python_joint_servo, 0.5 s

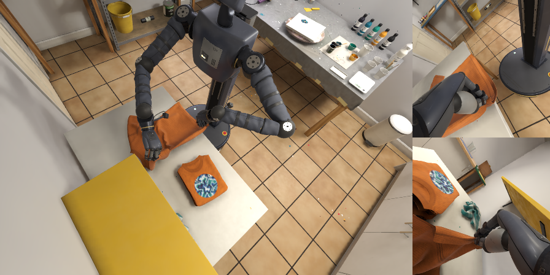R joints 64 5 -66 65 64 -37 -32, 662 148 172, 43 23 -87, 20 92 34, 0, tips 16 40 125, 23 51 126, 7 50 126, -12 47 122, -27 49 110. L joints 56 67 -78 135 83 -63 -37, 304 179 103, 3 17 -99, 17 97 17, 0, tips 13 -46 123, 21 -53 127, 2 -50 127, -12 -47 122, -28 -49 110. Torso joints 705. Base. Camera 812 458 1040, -42 -21 -89, -65 75 13
right.servo_j([1.111, 0.082, -1.148, 1.140, 1.115, -0.638, -0.556])
right.gripper.move(0.000)
right.move_thumb(0.016, 0.040, 0.125)
right.move_index(0.023, 0.051, 0.126)
right.move_middle(0.007, 0.050, 0.126)
right.move_ring(-0.012, 0.047, 0.122)
right.move_little(-0.027, 0.049, 0.110)
left.servo_j([0.979, 1.172, -1.363, 2.348, 1.454, -1.095, -0.653])
left.gripper.move(0.000)
left.move_thumb(0.013, -0.046, 0.123)
left.move_index(0.021, -0.053, 0.127)
left.move_middle(0.002, -0.050, 0.127)
left.move_ring(-0.012, -0.047, 0.122)
left.move_little(-0.028, -0.049, 0.110)
torso.move(0.705)
base.move(0.000, 0.000, 0.000)

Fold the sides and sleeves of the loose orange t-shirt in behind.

right.servo_j([1.096, 0.050, -1.159, 1.110, 1.037, -0.633, -0.475])
right.move_thumb(0.020, 0.080, 0.102)
right.move_index(0.018, 0.026, 0.114)
right.move_middle(0.005, 0.038, 0.119)
left.servo_j([0.916, 1.228, -1.375, 2.296, 1.491, -0.999, -0.787])
left.move_thumb(0.021, -0.081, 0.102)
left.move_index(0.019, -0.027, 0.114)
left.move_middle(0.005, -0.036, 0.119)
left.move_ring(-0.012, -0.048, 0.122)
